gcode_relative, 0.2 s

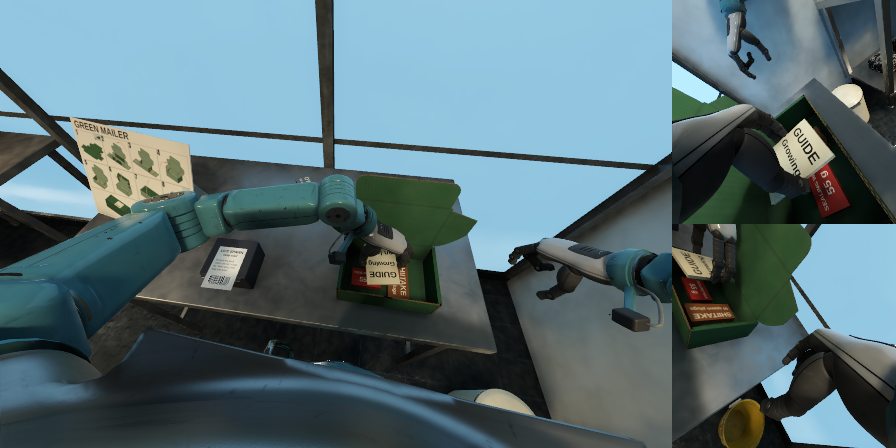R 374 -339 162, 0 0 -100, 88 47 0, 41, tips 15 8 124, 15 85 125, 6 43 74. L 372 -47 119, 0 -1 -100, -18 98 -1, 69, tips 15 -4 124, 21 -88 126, 4 -88 126. Base. Head 11 53. Camera 111 14 596, 59 11 -80, 19 -98 0

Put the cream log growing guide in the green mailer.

T1 G91 G1 X0.0 Y0.0 Z0.0 A0.0 B0.0 C0.0 S41.1
T2 G91 G1 X5.8 Y-33.7 Z-19.2 A0.0 B-0.4 C-5.0 S54.5
